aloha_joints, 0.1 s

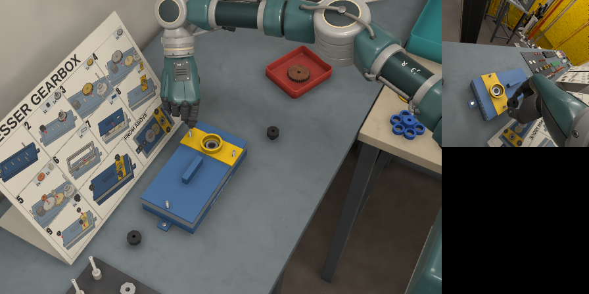R joints 90 27 -103 41 135 -96 -112, 618 -170 114, 0 1 -100, -57 82 1, 11, tips 15 29 124, 15 65 125, 7 45 63, -10 43 56, -22 42 51. Torso joints 705. Base. Camera 171 486 1043, 30 -53 -79, -87 -50 0
[1.577, 0.468, -1.799, 0.712, 2.352, -1.673, -1.962, 0.12, 0.015, 0.029, 0.124, 0.015, 0.065, 0.125, 0.007, 0.045, 0.063, -0.010, 0.043, 0.056, -0.022, 0.042, 0.051, 0.705, 0.000, 0.000, 0.000]

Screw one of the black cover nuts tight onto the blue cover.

[1.560, 0.420, -1.795, 0.637, 2.341, -1.710, -2.016, 0.00, 0.017, 0.046, 0.119, 0.018, 0.048, 0.120, 0.007, 0.044, 0.063, -0.010, 0.043, 0.056, -0.021, 0.041, 0.052, 0.706, 0.000, 0.000, 0.000]
